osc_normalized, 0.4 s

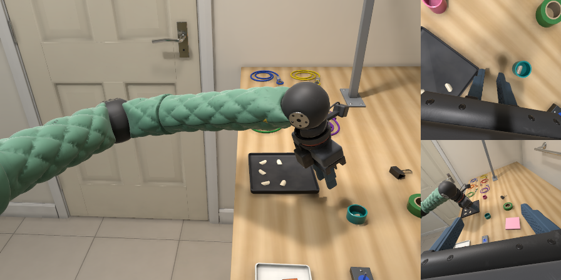R 731 -229 288, 57 77 -29, 78 -61 -11, 110. L 816 134 65, 35 -6 -93, -16 -99 0, 24. Camera 264 -307 584, 43 73 -53, 85 -53 -4

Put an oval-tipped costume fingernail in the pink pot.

[0.000, 0.001, 0.000, 0.000, 0.000, 0.000, -1.00, -0.119, 0.542, 0.009, 0.012, 0.001, 0.116, 0.57]
